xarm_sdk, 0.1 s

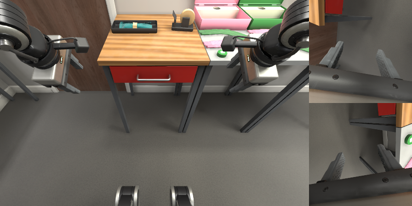R 435 -240 892, 42 0 -91, 91 1 42, 70. L 430 238 891, 43 0 -90, -90 -1 -43, 70. Base. Head 0 52. Camera 115 0 1173, 62 0 -79, 0 -100 0
right.set_servo_cartesian([434.9, -240.1, 891.9, 155.2, 0.0, 90.4])
right.set_gripper_position(539)
left.set_servo_cartesian([430.4, 237.8, 890.8, -154.8, 0.0, -89.5])
left.set_gripper_position(540)
base.move(0.0, 0.0, 0.0)
head.move(0.0, 52.0)

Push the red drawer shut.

finish()
